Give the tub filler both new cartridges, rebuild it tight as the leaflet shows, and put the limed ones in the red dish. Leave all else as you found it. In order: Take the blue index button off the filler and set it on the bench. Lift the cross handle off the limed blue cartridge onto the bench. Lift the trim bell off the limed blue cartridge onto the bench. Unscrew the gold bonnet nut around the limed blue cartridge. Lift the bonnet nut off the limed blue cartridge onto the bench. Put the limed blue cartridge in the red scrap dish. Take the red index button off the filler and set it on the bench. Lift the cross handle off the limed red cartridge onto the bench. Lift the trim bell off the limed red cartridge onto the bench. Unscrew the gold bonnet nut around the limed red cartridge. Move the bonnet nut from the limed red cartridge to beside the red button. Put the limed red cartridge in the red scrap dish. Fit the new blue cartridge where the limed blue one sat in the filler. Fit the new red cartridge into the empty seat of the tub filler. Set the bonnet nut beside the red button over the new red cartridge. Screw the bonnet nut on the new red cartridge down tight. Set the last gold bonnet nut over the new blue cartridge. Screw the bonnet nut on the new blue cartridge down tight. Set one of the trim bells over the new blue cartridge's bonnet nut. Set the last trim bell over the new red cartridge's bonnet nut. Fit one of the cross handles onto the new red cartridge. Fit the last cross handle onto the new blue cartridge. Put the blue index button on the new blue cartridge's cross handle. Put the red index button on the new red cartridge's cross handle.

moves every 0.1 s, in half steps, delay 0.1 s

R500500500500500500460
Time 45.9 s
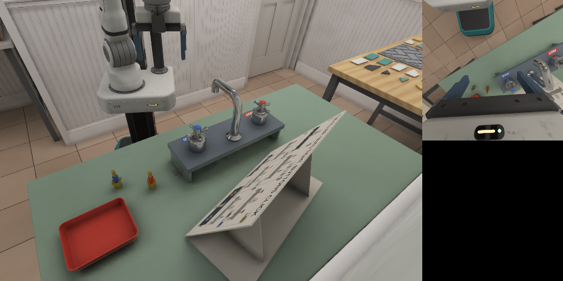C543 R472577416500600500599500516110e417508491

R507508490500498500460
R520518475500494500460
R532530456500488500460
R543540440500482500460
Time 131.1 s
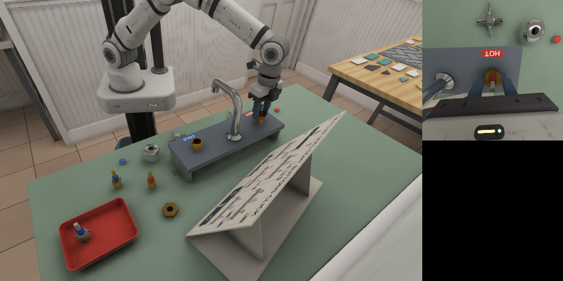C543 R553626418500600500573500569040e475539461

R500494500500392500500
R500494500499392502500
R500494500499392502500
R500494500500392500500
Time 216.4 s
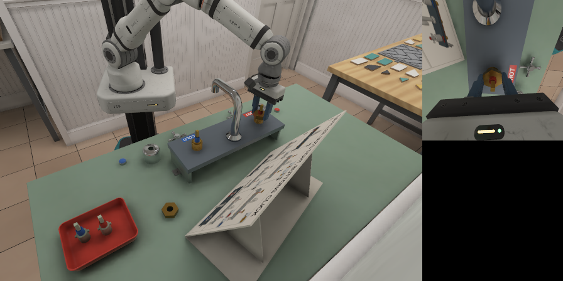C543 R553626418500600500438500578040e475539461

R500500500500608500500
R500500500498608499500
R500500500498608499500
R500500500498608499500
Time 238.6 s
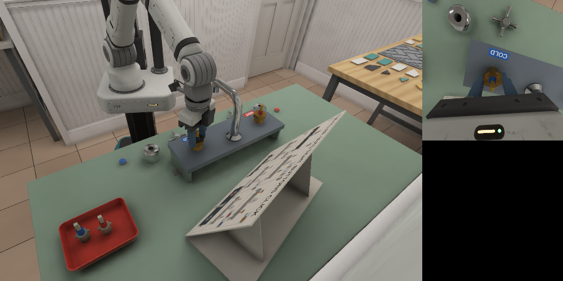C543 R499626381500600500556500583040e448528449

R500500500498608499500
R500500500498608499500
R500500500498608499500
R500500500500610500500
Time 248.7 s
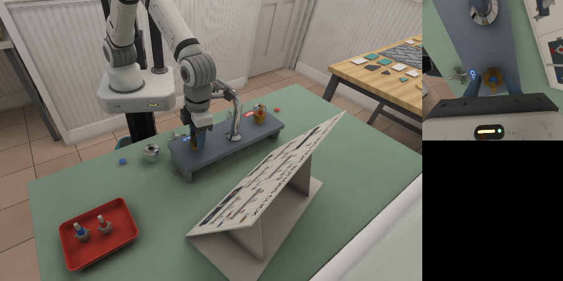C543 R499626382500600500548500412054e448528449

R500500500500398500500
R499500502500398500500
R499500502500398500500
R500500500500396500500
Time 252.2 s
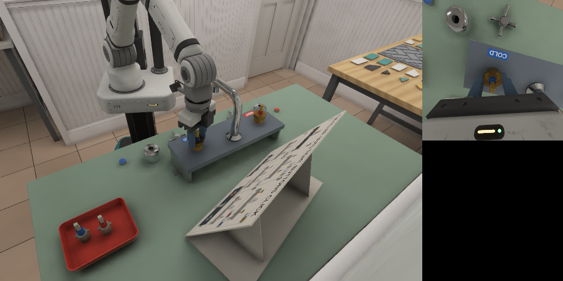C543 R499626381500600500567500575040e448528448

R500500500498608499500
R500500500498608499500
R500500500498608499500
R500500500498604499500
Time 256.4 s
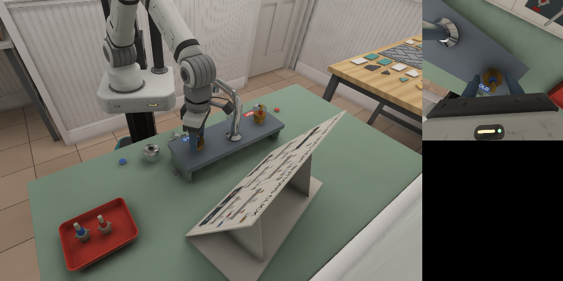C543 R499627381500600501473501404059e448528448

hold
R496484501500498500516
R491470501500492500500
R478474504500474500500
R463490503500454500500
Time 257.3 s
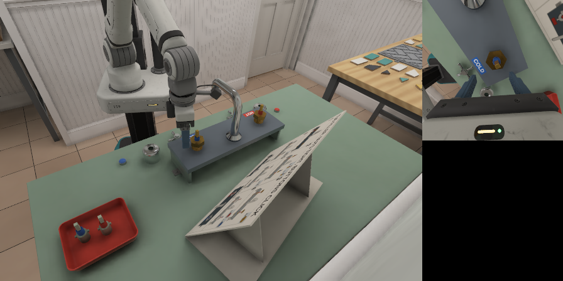C543 R488623382500600500525500403075e442524452

R461506505500422500500
R463506505500422500500
R463508503500422500500
R463508503499422502500
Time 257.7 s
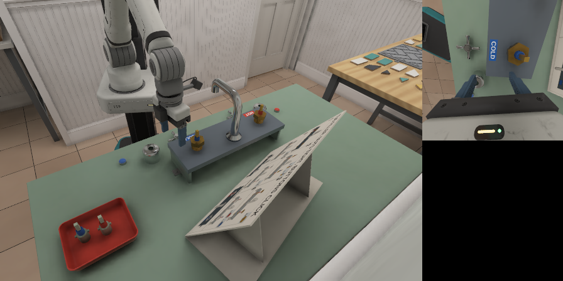C543 R481624383501600500569500428075e438521453

R463508505499424502500
R463510505500424500500
R463514505502422501500
R463516503499422502500
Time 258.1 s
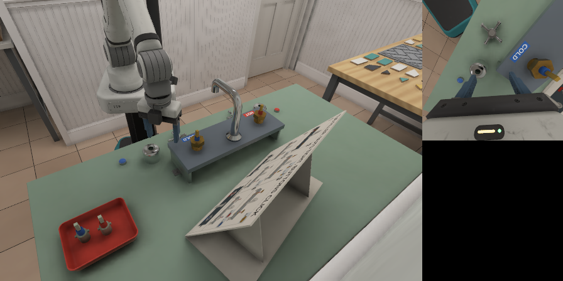C543 R472626384501600500599499484075e434520454

R461518503500422500500
R459522504500424500500
R465530504500434500500
R475534505499446502500
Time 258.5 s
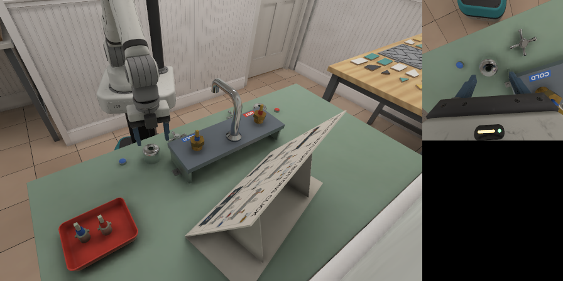C543 R464631385500600500592500539075e431519454

R487522502499470502500
R496508501500490500500
R500500500
hold
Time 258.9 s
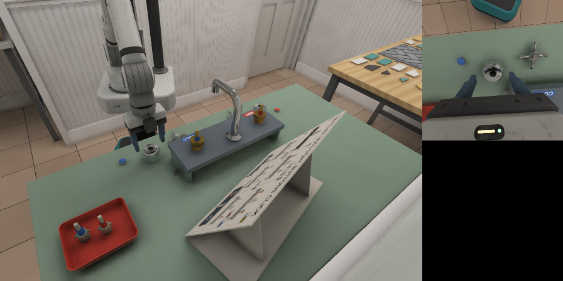C543 R461635385500600500583500556075e431520453

hold
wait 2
R500526500
R500552500
R500560500
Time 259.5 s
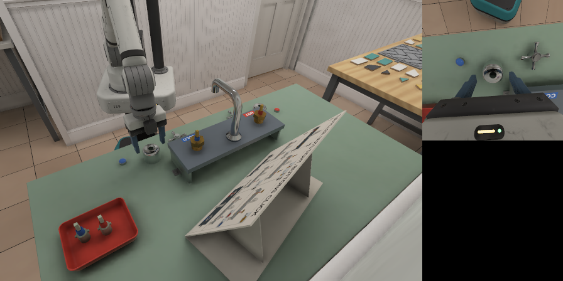C543 R461639385500600500583500556075e431520452

R499550502
R499528502
hold
R500500500
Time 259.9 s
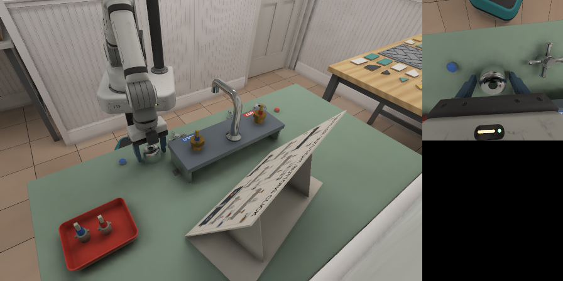C543 R461647385500600500583500556075e434524447

R500500500500500500460
R500500500500500500460
R500498500500500500460
R500498500500500500460
R500500500500500500460
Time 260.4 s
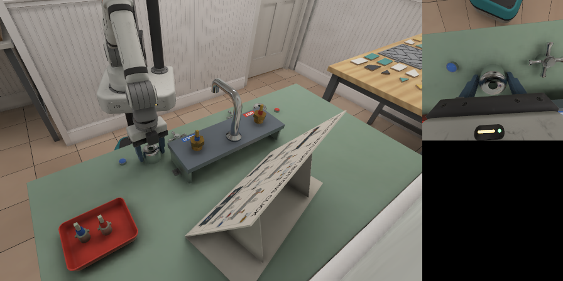C543 R461647385500600500583500556059e434524447

R500500500500500500490
R500500500500500500490
R500500500500500500490
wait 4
R502470501500500500507
R504438499
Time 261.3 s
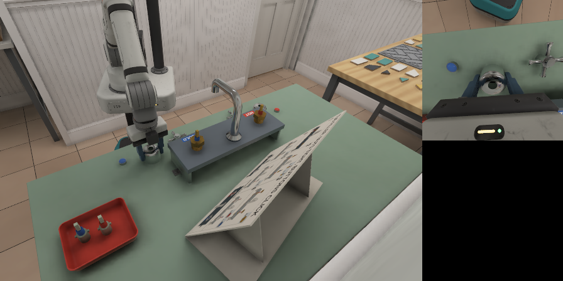C543 R461647385500600500583500556056e434524447

R511412499
R519400500
R528394496
R532394497
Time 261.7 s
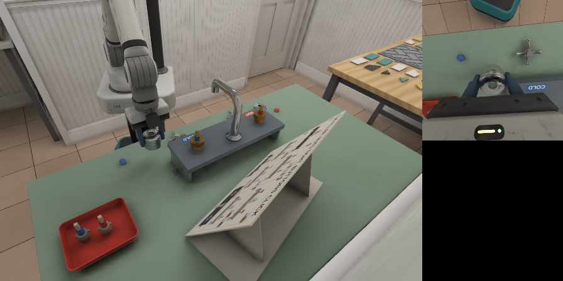C543 R464628385500600500583500556056e431519455

R539396495
R545400495
R550402494
R554406494
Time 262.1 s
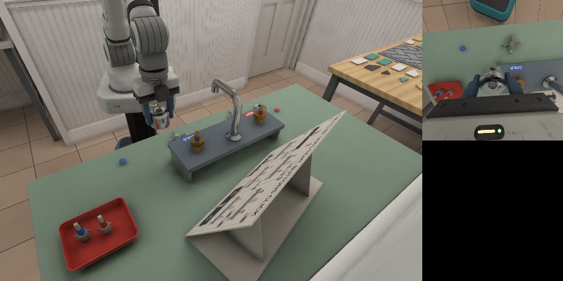C543 R473606384500600500583500556056e431516461

R562412494
R569424492
R569452492
R562486494
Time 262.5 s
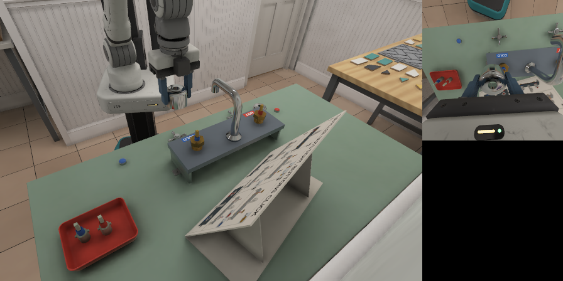C543 R487588383500600500583500556056e435517460

R552528495
R543564496
R528590496
R515602498
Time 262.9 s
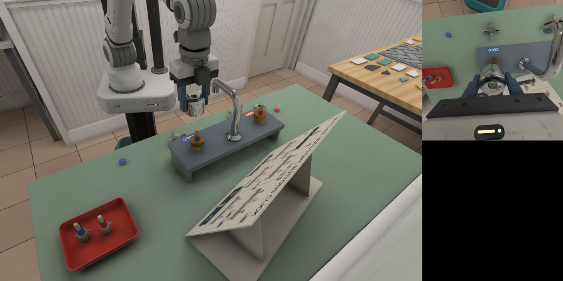C543 R498596382500600500583500556056e442522456

R506608500
R502608501
R500594500
R498576499
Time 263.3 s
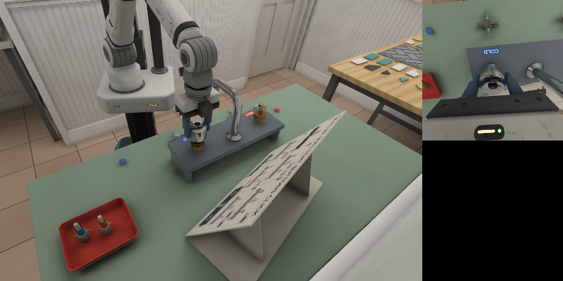C543 R499619382500600501583500556056e446526451

R499550502
R499528502
R500510500
R499502502500500500507
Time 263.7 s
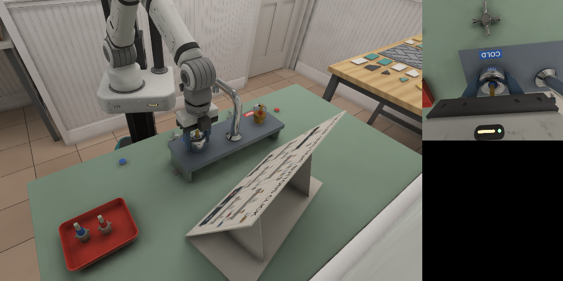C543 R499629382500600500583500556056e448529448

hold
hold
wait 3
R499500502500500500518
hold
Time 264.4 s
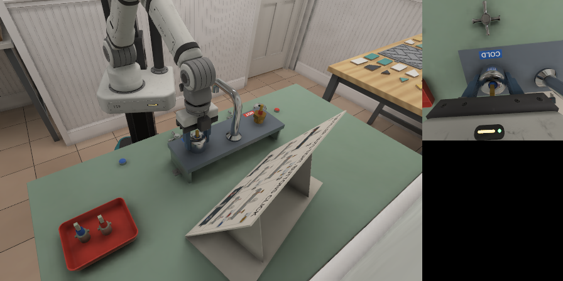C543 R499629382500600500583500556056e448529448

hold
hold
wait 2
R500468500
R500436500
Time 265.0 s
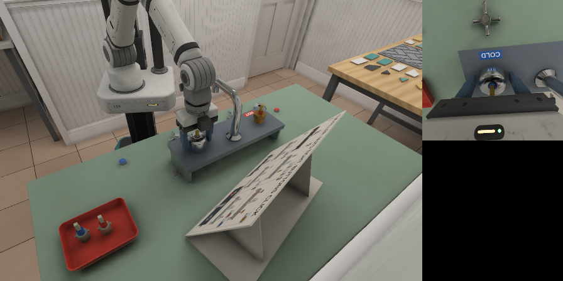C543 R499629382500600500583500556074e448528448

R501408502
R505398506
R511392512
R516392522
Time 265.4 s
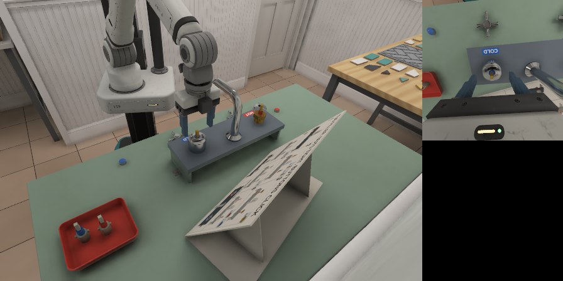C543 R499611382500600500583500556074e445524453

R527398533
R539408543
R550424555
R559438566
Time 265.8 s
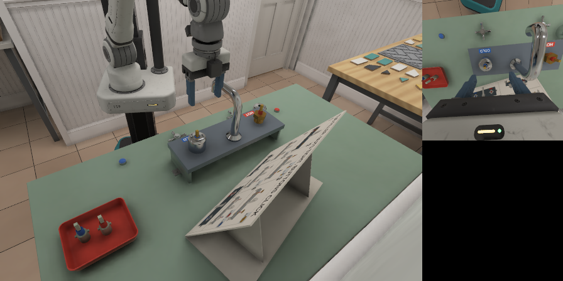C543 R505589389500600500583500556074e444521459

R566458577
R572478580
R573496583
R573510583500500500500
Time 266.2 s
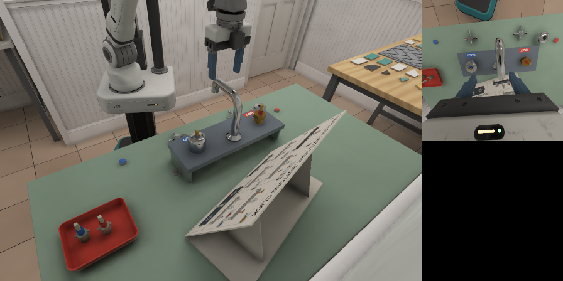C543 R519580404500600500583500556074e448520465

R571524582
R570534578
R569544575
R565552574
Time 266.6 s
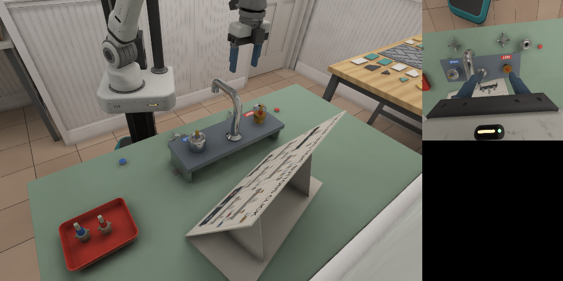C543 R534584422500600500583501556074e455521471

R562560571
R559566566
R554574563
R550580557
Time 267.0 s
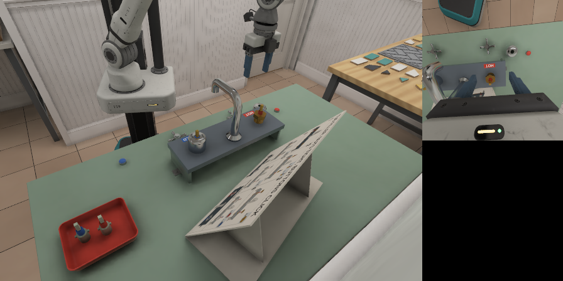C543 R547597437499600500583501556074e463525474

R545588551
R540594546
R533598537
R523598528
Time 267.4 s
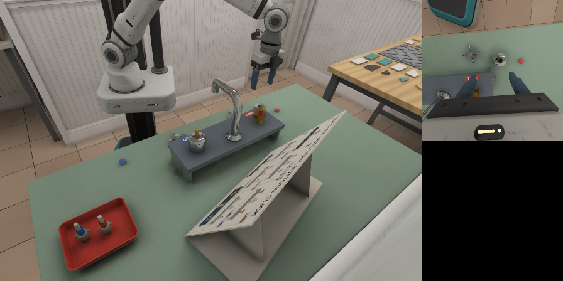C543 R557615449499600500583501556074e473531477

R514584517
R506562506
R501534502
hold
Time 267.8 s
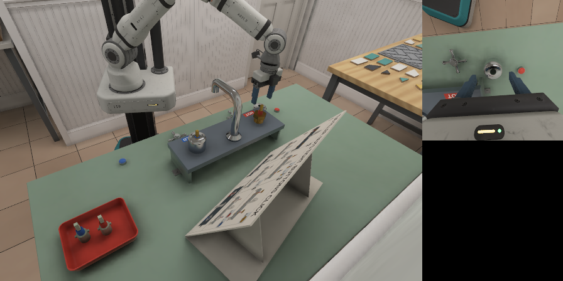C543 R561633453499600500583501556074e479537477

hold
hold
hold
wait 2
R500526500
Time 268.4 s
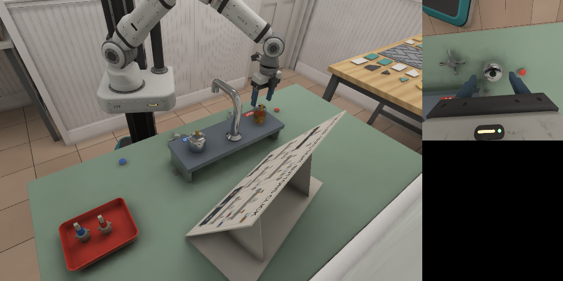C543 R561635453500600500583500556074e480537477

R500552500
R500562500
R500550500
R498528499
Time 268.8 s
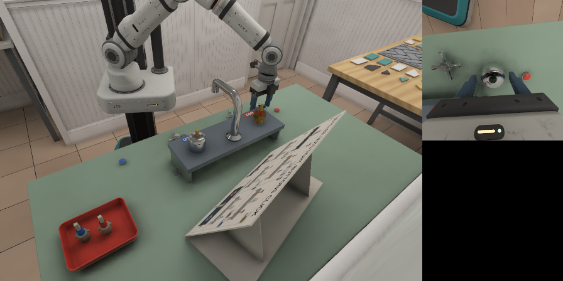C543 R561642453500600500583500556074e482540476

R500510500
hold
R500498500500500500460
R500500500500500500460
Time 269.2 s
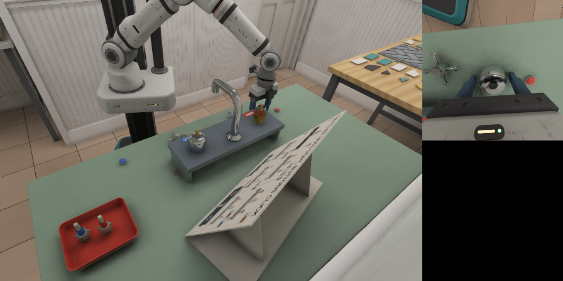C543 R561647453500600500583500556074e484541476

R500500500500500500460
R500500500500500500460
R500498500500500500460
R500498500500500500490
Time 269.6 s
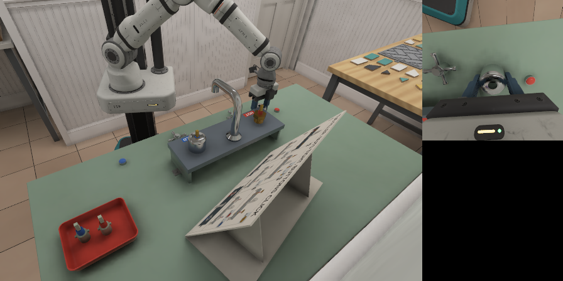C543 R561647453500600500583500556056e484542476

R500500500500500500490
R500500500500500500490
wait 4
R498470499500500500507
R499438496
R497410489
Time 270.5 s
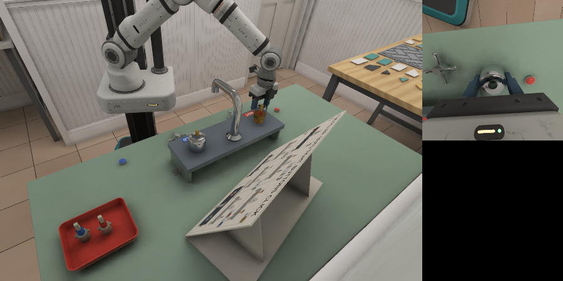C543 R561645453500600500583500556056e483541476

R495400482
R493394475
R492392470
R492396464
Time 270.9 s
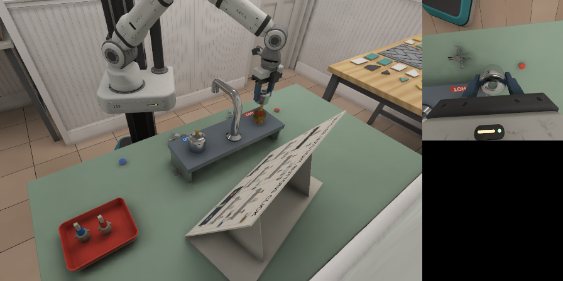C543 R560625449500600500583500556056e476534476

R490400457
R489402453
R488404450
R486410443
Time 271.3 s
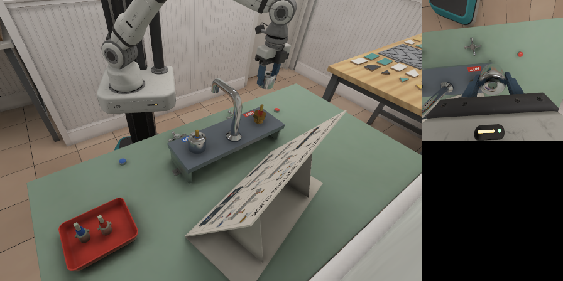C543 R558603440500600500583500556056e472531474

R484422435
R484452437
R486488443
R489530453
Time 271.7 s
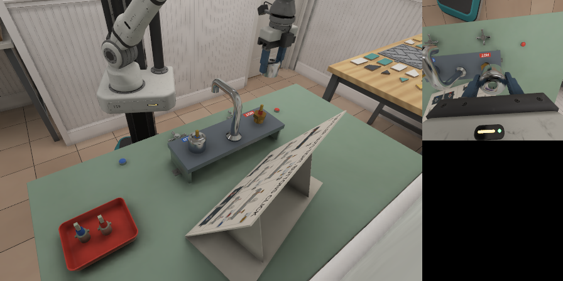C543 R555587427500600500583500556056e471532468

R493564462
R493592475
R496602486
R497606495
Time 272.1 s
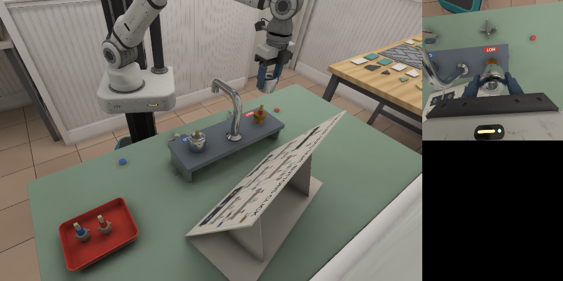C543 R553596420500600500583500556056e472535464

R499606498
R500594500
R500574500
R499550502
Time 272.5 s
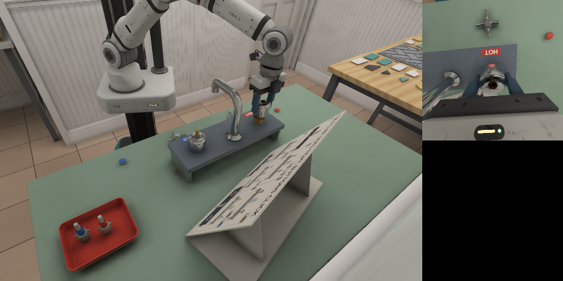C543 R553621418500600500583500556056e474538462

R499528502
R499510502
hold
hold
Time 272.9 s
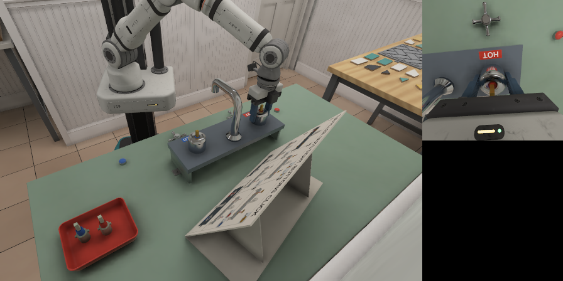C543 R552629418500600500583500556056e476539461

R500502500500500500518
hold
hold
hold
hold
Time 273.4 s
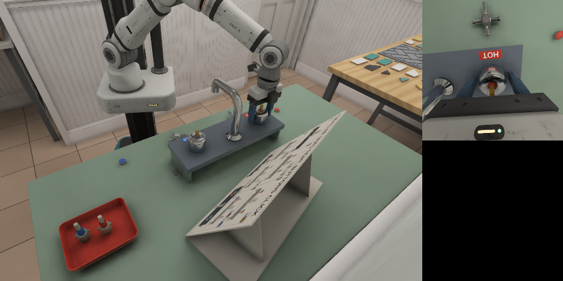C543 R553629418500600500583500556074e476540461

hold
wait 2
R500474500
R500452500500500500516
R496450505
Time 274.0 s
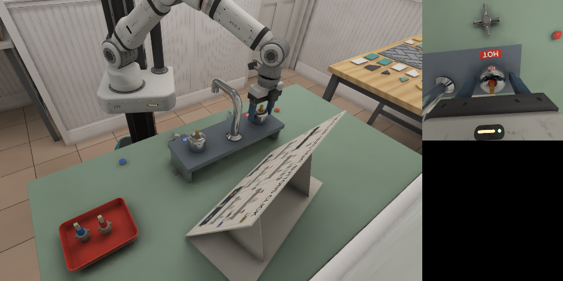C543 R553625418500600500583500556074e475539461

R490466514
R476494532
R464516550
R454536563
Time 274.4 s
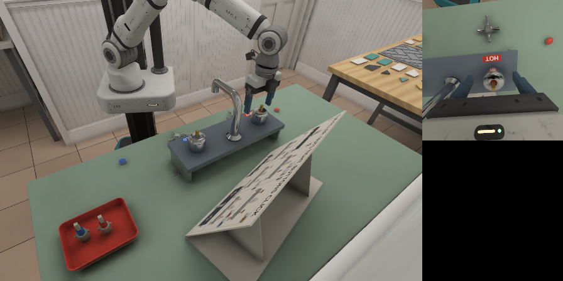C543 R549621423500600500583500556090e472535464

R449548570
R447554570
R453556565
R464548550
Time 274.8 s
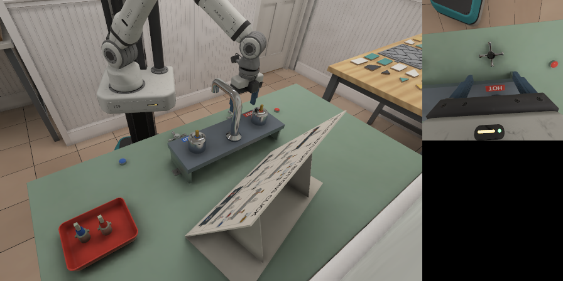C543 R538631437500600500583500556090e466527471

R475538534
R487520517
R494508505
hold
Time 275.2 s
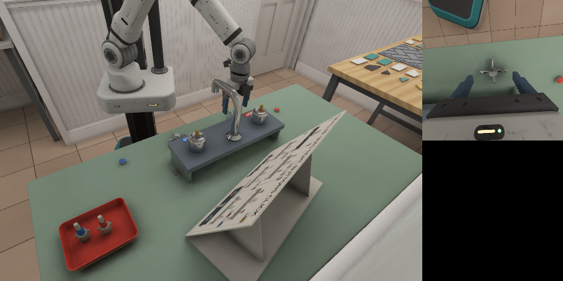C543 R534638444500600500583500556090e464525474

hold
hold
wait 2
R500522500
R500544500
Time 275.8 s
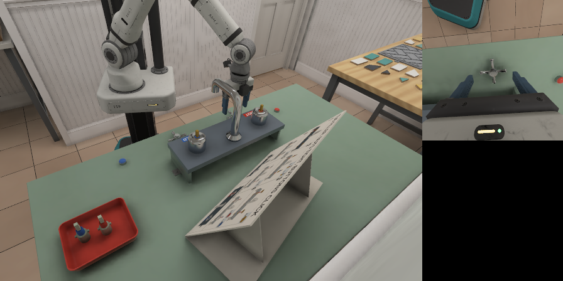C543 R534638443500600500583500556090e464526474

R500552500
R500542500
R500524500
hold
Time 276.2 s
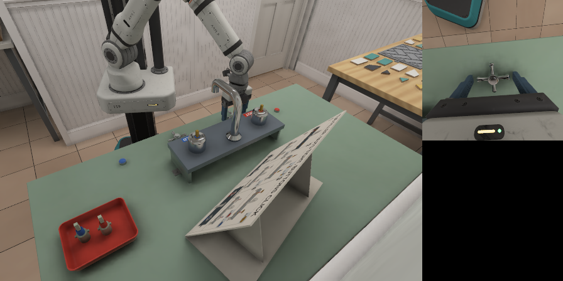C543 R534648443500600500583500556090e469529472

hold
R499500502500500500460
R500500500500500500460
R500500500500500500460
R500500500500500500460
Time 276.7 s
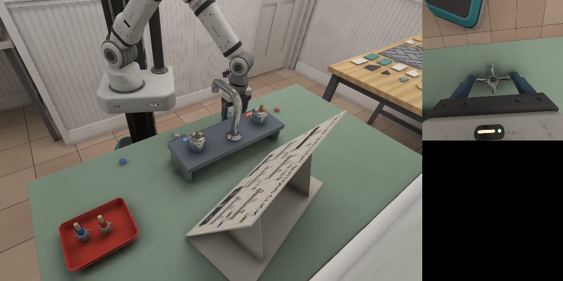C543 R534649444500600500583500556084e469529472

R500500500500500500460
R500500500500500500490
R500500500500500500490
R500500500500500500490
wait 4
R500474500500500500507
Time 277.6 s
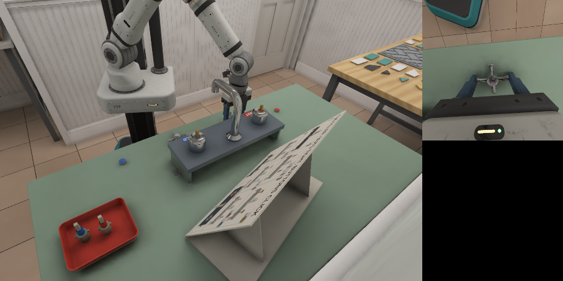C543 R534649443500600500583500556071e469530472

R501444498
R504418495
R510406488
R517402478
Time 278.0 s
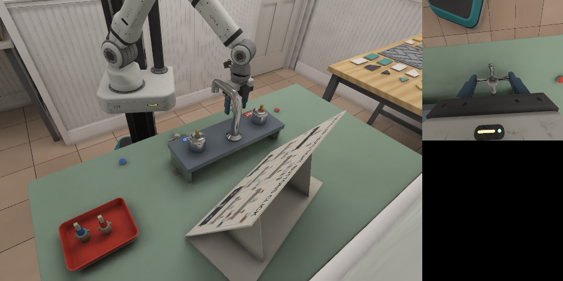C543 R534636443500600500583500556072e465526474

R522404469
R529412461500500500507
R535420452
R543434440
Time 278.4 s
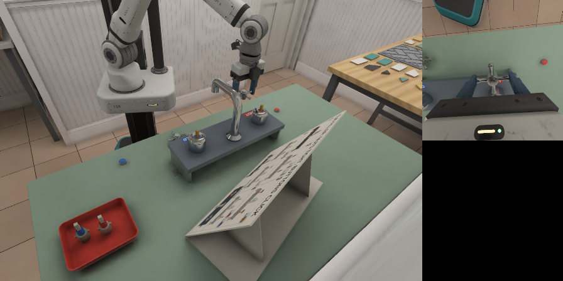C543 R540616436500600500583500556072e461524474

R550448434
R549474435
R542496444
R528516463
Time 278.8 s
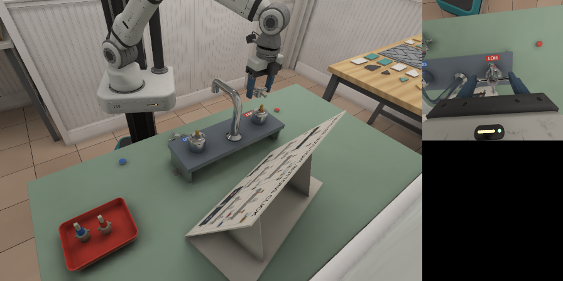C543 R550607422500600500583500556072e468531467

R514526481
R504520493
R501508498
hold
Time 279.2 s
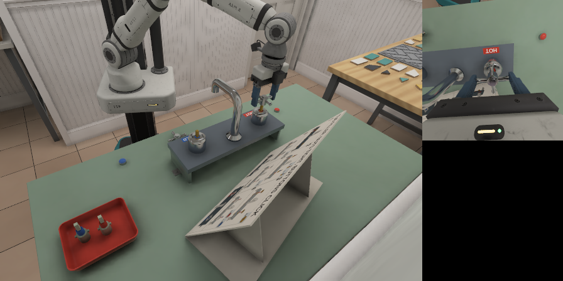C543 R553612418500600500583500556072e473536463

hold
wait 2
R500502500500500500490
R500506500
R500508500
